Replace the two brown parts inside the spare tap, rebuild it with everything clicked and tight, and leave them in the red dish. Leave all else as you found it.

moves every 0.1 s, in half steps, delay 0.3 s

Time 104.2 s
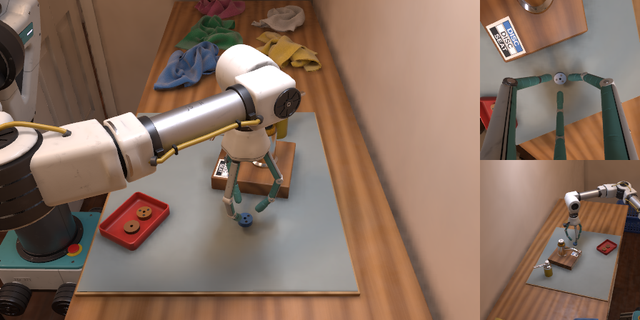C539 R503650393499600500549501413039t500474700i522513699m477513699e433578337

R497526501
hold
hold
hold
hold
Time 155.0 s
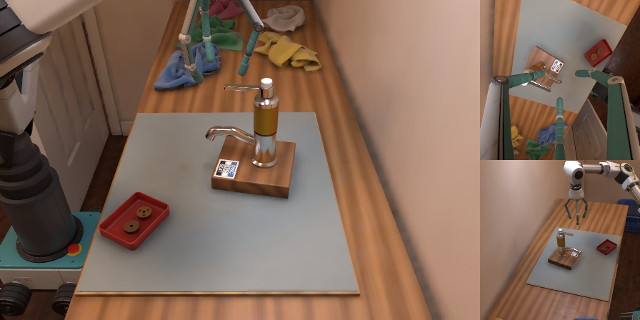C539 R491587417500600500402500519074t500456700i538522700m462521699e434541354

hold
hold
hold
hold
hold
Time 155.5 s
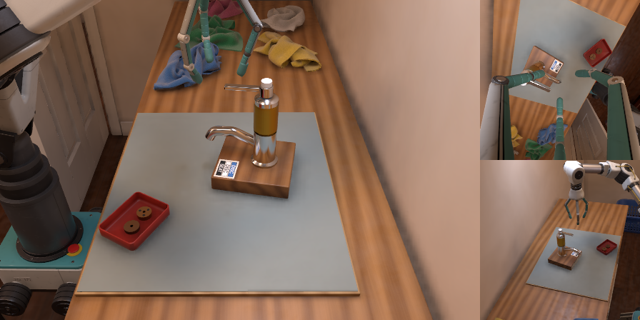C539 R490587417499600500402499519074t500456700i538522700m462521699e434541354

hold
hold
hold
hold
hold
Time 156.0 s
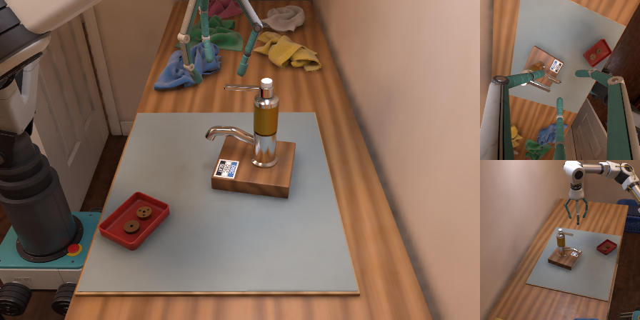C539 R490587417499600500402499519074t500456700i538522700m462521699e434541354

done
